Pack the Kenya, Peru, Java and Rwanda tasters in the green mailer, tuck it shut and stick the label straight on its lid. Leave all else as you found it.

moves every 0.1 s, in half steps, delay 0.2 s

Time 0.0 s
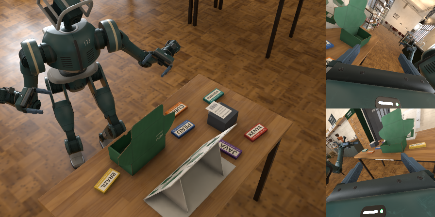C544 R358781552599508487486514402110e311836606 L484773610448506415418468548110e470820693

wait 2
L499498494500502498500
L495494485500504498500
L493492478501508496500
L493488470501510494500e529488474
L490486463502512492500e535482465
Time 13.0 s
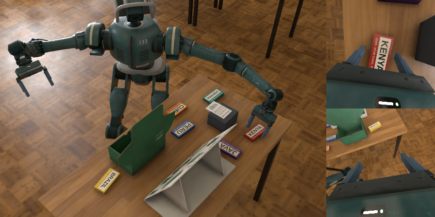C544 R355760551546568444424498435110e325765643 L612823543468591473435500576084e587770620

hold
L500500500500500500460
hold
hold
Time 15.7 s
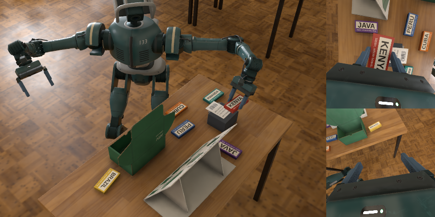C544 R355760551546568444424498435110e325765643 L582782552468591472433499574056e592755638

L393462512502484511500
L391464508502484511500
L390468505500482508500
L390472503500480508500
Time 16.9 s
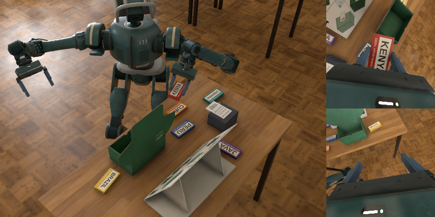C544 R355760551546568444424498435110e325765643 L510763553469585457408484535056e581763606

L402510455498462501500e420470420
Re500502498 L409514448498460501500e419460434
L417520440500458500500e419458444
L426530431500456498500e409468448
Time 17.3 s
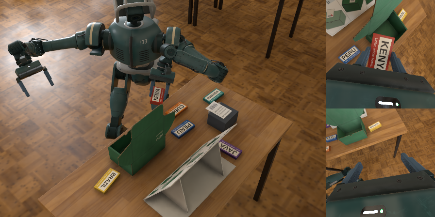C544 R355760551546568444424498435110e325765644 L491764545478584451403482514056e564760586

L437536426503454497500e409464458
L449544427503452495500e409472467
L462548425506452493500e404494470
L474554428508452494500e409506477
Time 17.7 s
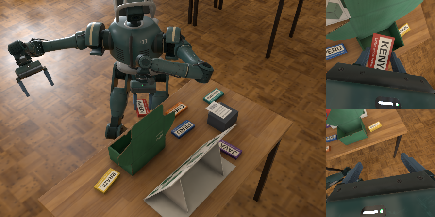C544 R355760551546568444424498435110e325765643 L472771529499586448404485477056e544752575

L486562437512452494500e412512482
L494564447512454494500
L501564461513458495500
L504566474513464495500
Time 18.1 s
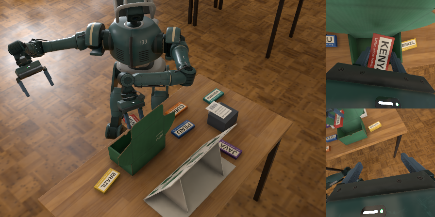C544 R355760551546568444424498435110e325765643 L467781517518588456416491447056e524752570

L506562485509476498500
L506556493504488499500
L502534499
hold
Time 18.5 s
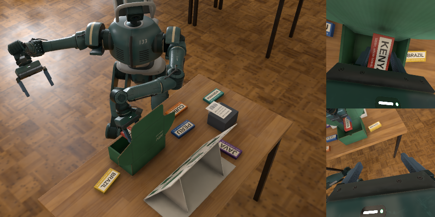C544 R355760551546568444424498435110e325765644 L467796511532590471433500426056e511757569

hold
L502500500
L502504500
L504528501
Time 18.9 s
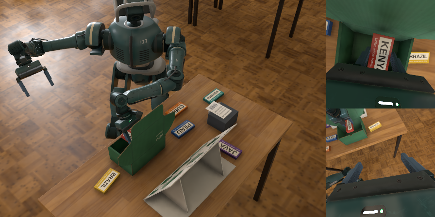C544 R355760551546568444424498435110e325765644 L467799511532591472433500426055e510759569

L508554502500498500500
L511570505
L511576507
L509570506
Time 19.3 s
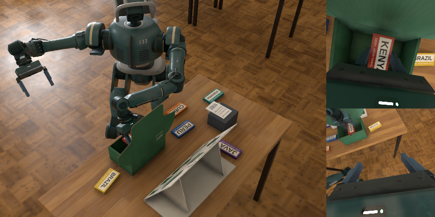C544 R355760551546568444424498435110e325765644 L468807511532591472434500425055e512762569

L507558504
L506544501500498502500
L506532501500498500512
L504516501
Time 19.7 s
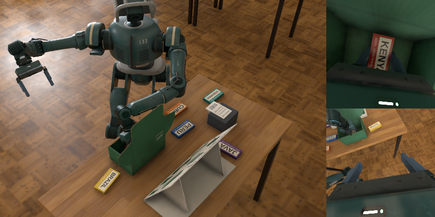C544 R355760551546568444424498435110e325765644 L470821512532591472434500425055e514769570

hold
hold
L500500500
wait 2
L498476500500510502500
L496452501498520501500
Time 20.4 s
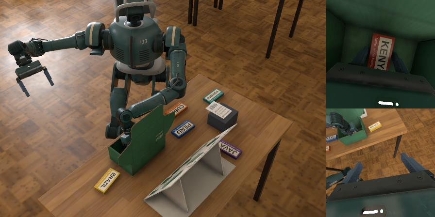C544 R355760551546568444424498435110e325765644 L470824512532591472435500424067e514772570

L497432505495532503500
L495428511495540503516
L495428521495542503500
L493432531495544503500
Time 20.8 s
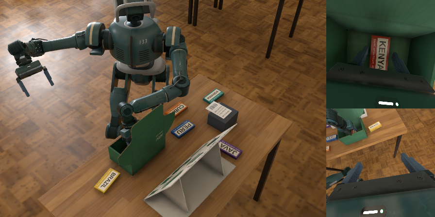C544 R355760551546568444424498435110e325765644 L470817512528590468427499432067e520767569

L497440538495546503500
L502448546497546503500
L508454553499546504500
L515462559499546504500
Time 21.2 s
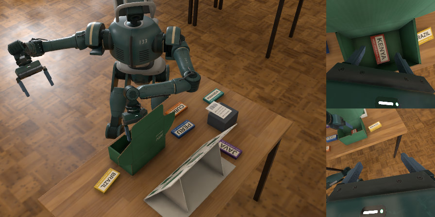C544 R355760551546568444424498435110e325765644 L469802517514589456409494459083e532761571

L527470562499546504500
L535478561500546502500
L547490562501546502500
L559500563502546500500
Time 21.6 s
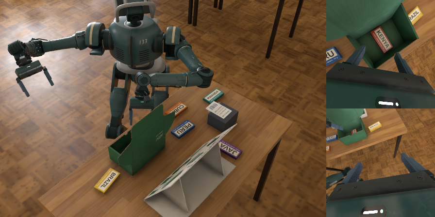C544 R355760551546568444424498435110e325765644 L472791531493588453400491497083e548759576

L573510558502544500500
L581518550502542499500
L587528541503540497500
L591534531501536496500
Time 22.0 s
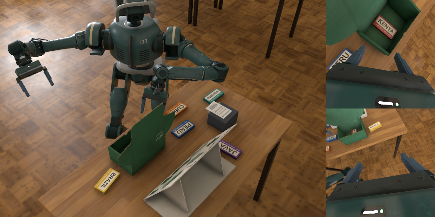C544 R355760551546568444424498435110e325765644 L483790542479587456404491528083e567761589

L592538521501532496500
L589538514499530494500
L583540507497528493500
L571538502497524493500
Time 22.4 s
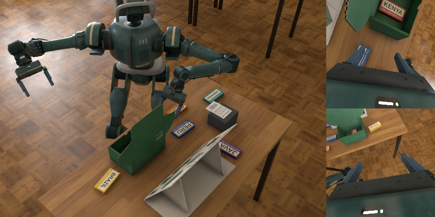C544 R355760551546568444424498435110e325765644 L502797550470588464416493554083e584763610

L556534497497520493500
L540528495497518493500
L521516497499510496500
hold
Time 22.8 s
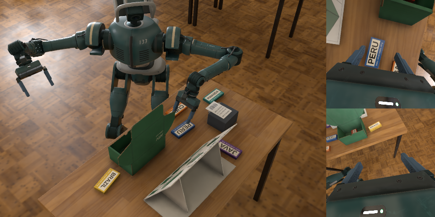C544 R355760551546568444424498435110e325765644 L520806551467589469429498570083e589762623

L500500500500500498500
hold
hold
L497526497500498500500
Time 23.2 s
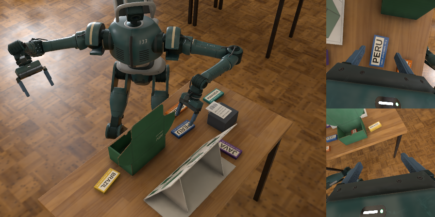C544 R355760551546568444424498435110e325765644 L523808551467590470432500574083e589762624

L493552494500496500500
L494560492
L496554493
L495544495
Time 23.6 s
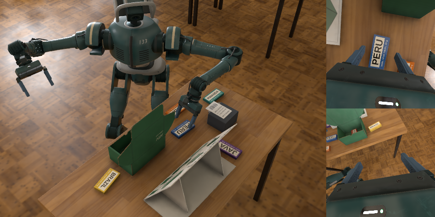C544 R355760551546568444424498435110e325765644 L522813550468590470431500573083e589763623

L495532497
L498518500
hold
L500500500
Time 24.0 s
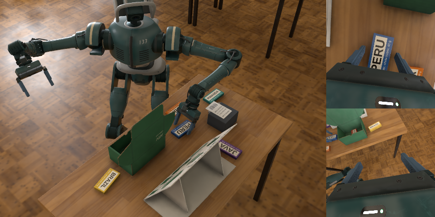C544 R355760551546568444424498435110e325765644 L521822548468590470431500572083e588766621

L500500500500500500460
hold
hold
hold
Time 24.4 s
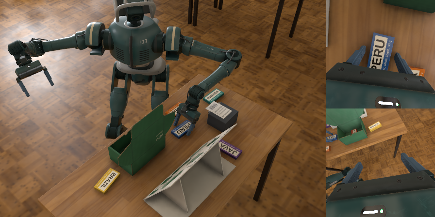C544 R355760551546568444424498435110e325765644 L521824548468590470431500572077e588766621

hold
hold
hold
hold
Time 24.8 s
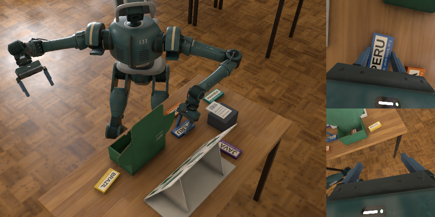C544 R355760551546568444424498435110e325765644 L521824548468590470431500572056e588766621

L498478500
L496456501500498500500
L487440511505486505500
L479434522512472511500
L463432528516464512500
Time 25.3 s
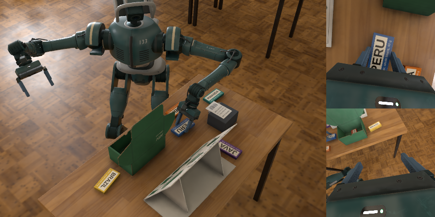C544 R355760551546568444424498435110e325765644 L520819549469590470430500572055e588765621

L449440527513460513500
L440450521511458513500e486492462
L434456511509456512500
L429462496506454510500
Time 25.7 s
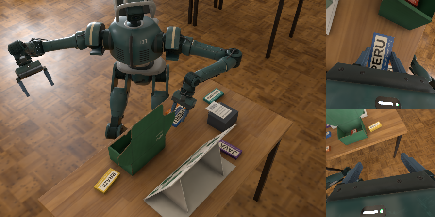C544 R355760551546568444424498435110e325765644 L513805554468590470415487552055e588763619

L428468481504454507500
L428472467501454504500
L433476454500454502500
L433480441500452500500
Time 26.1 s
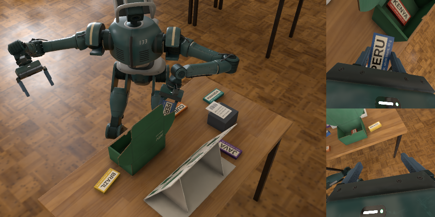C544 R355760551546568444424498435110e325765643 L500798555472589465405479524055e580763604

L438482432499452498500
L442486423497454495500
L449492418498454491500e398478437
Re499496504 L456496416500454490500e395474447
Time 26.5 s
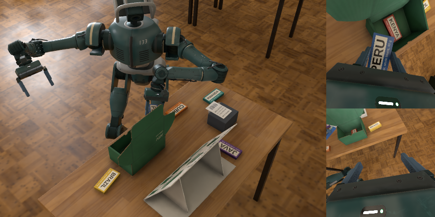C544 R355760551546568444424498435110e325765643 L483792542486589457403479486055e561761584

L462500417503456488500
L471506423503456486500
L478510433503458486500
L487516448505462487500
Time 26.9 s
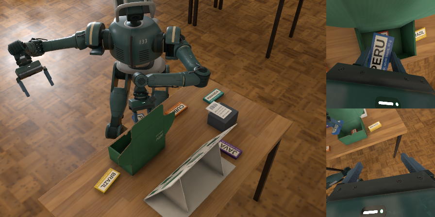C544 R355760551546568444424498435110e325765644 L473791525508590458413486454055e538757572

L494520464505468489500
L499526479504476491500
L502528490504482493500
L503518497
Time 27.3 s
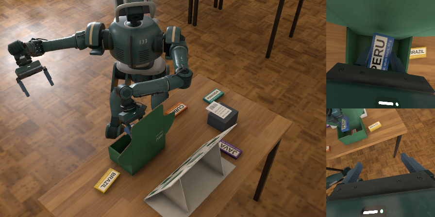C544 R355760551546568444424498435110e325765644 L469794515526590466427495432055e519755569

hold
L500500500500500500500
hold
hold
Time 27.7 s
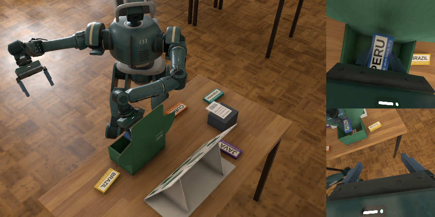C544 R355760551546568444424498435110e325765644 L469798513533590471434500425055e514757569

L502524500
L502550499
L504566499
L504566499
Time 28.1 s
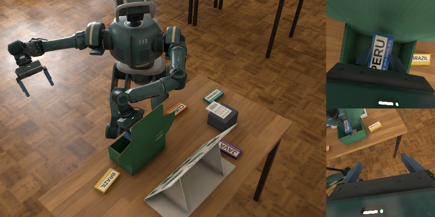C544 R355760551546568444424498435110e325765644 L469800513533590471434500424055e514758569

L502558499
L502548499
L502538499
L502528500502500500512
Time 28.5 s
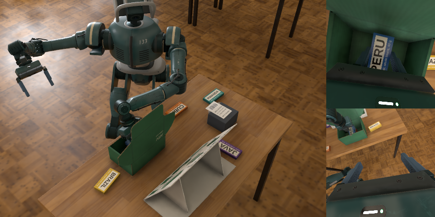C544 R355760551546568444424498435110e325765644 L470812512533590471435500424055e515765569

L500514500
L500508500500500500500
hold
hold
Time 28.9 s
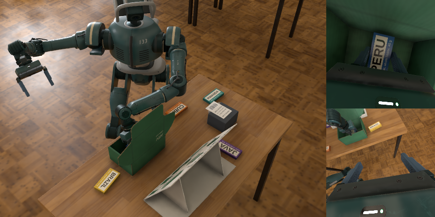C544 R355760551546568444424498435110e325765644 L470819512533590472435500424060e515768569

hold
L498476500500506500500
L500452502500512500500
L504434509498524500500
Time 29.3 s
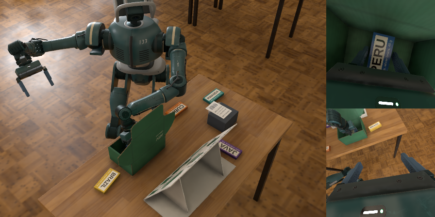C544 R355760551546568444424498435110e325765644 L470820512533590471434500425067e515768569

L510428517498534500500
L518432529498540500500
L526442545498544500500
L536458556498544500500
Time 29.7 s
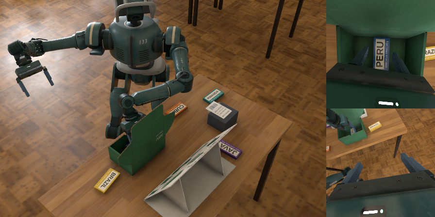C544 R355760551546568444424498435110e325765644 L472805514527589463420499440067e522761569

L545466564498544500500
L554472570498542500500
L559476571498542500500
L564480568496540499500
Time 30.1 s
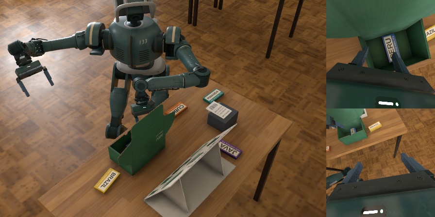C544 R355760551546568444424498435110e325765644 L480796527513588454405498469067e542757574

L568480563496538499500
L572478560496538499500
L572476552494536499500
L569474541494532499500
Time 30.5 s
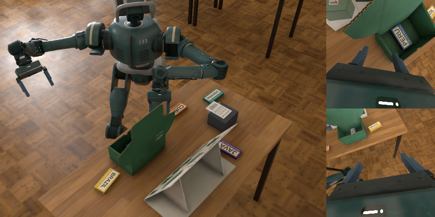C544 R355760551546568444424498435110e325765644 L495791541499586448400498499067e564757587

L563474529494528501500
L554474515494522501500
L544474506496516501500
L524484502498510500500
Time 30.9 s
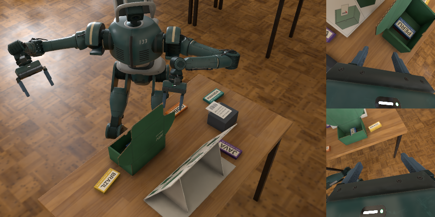C544 R355760551546568444424498435110e325765644 L509785549487583445403500522067e582757607

L510494500
hold
hold
hold
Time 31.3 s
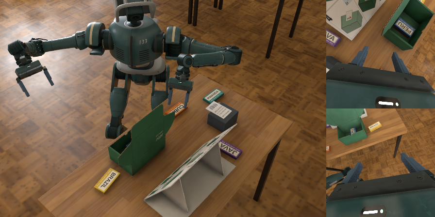C544 R355760551546568444424498435110e325765644 L514782550484582445404500529067e586757616

B501498502
B502495506
B503492511
B504489515
B505486519
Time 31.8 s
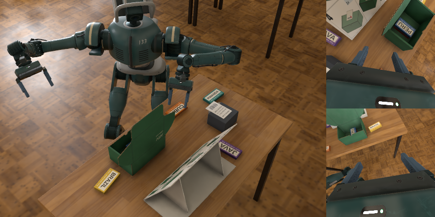C544 R355760550547568444424498435110e324765642 L514782550484582445404500528067e586757616

B506483523
B508480526
B509477530
B510475534
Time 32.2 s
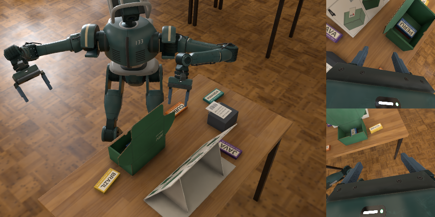C544 R355760542550568447429498430110e320765633 L514782552488582444402500521067e582757622

B511472537
B512470540
B513468543
B514467545
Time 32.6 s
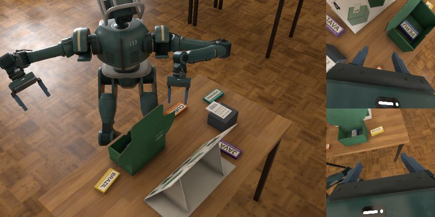C544 R357760528556568453437498423110e313765616 L514782555494582443401500511067e575757631

B514466546
B515464549
B516462551
B516462551
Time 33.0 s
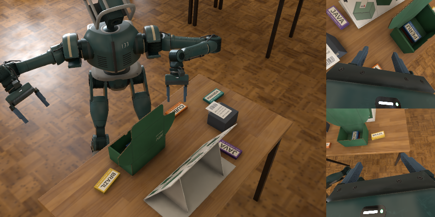C544 R362760510562568461448498415110e306765592 L514782558502582443400500497067e564757642

B516461552
B516461552
B516462552
B516462551
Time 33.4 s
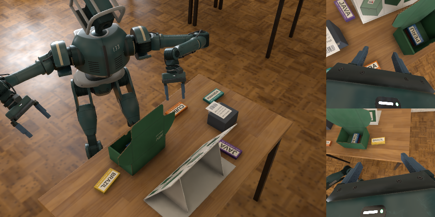C544 R369760494566568470460498408110e302765564 L513782562510582443401500484067e549757653

B516462552
B516463550
B515464548
B514466546
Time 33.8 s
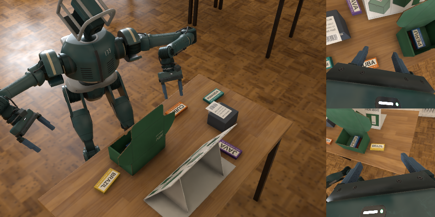C544 R381760474571568482477498403110e303765535 L511782566520582446406500466067e532757662

B513467545
B513468543
B512471539
B511473536
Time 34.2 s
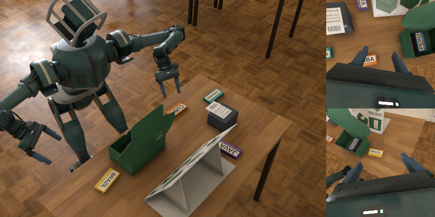C544 R392760462572568491489498401110e307765509 L509782569526582449411500455067e517757667

B510475533
B508478530
B507481526
B506484522
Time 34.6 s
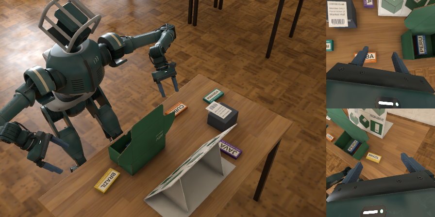C544 R404760450573568500501498400110e313765489 L507782572532582452417500445067e504757670

B506486518
B504489514
B503493510
L500500500 B501496505
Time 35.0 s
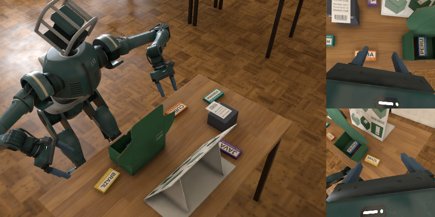C544 R410760446573568504507498400110e318765477 L506782573535582454420500440067e496757671

hold
hold
hold
hold
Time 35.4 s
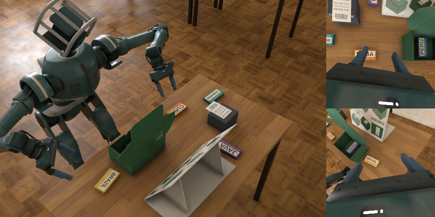C544 R412760444573568505509498400110e319765474 L505782573536582455421500438067e493757670

hold
L503500503500490502516
L509500506501478502500
L518506510501468504500
L529514517501462504500
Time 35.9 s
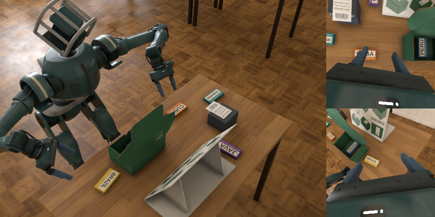C544 R412760445573568505509498400110e319765474 L506782574536582456423500436068e494757670

L543522526503458507500
L554526533503456507500
L565530538501454504500
L573532541501454504500
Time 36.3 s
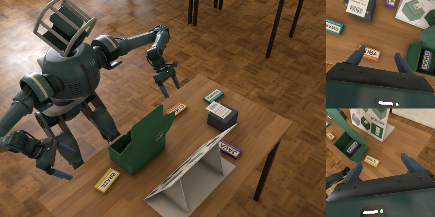C544 R412760445573568505509498400110e319765474 L512785577543584468443498418083e495757668

L578534543501454504500
L584534546501454502500
L588532547500454500500
L588530545500454502500
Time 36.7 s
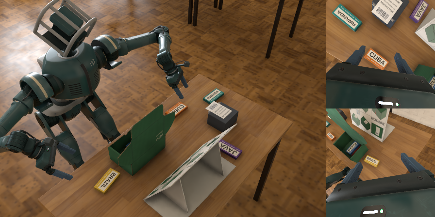C544 R412760445573568505509498400110e319765474 L528792586548586484475496403083e495759668

L588528545501454502500e512498482
L588528545502454500500
L585522542502456500500
L577520540502456500500
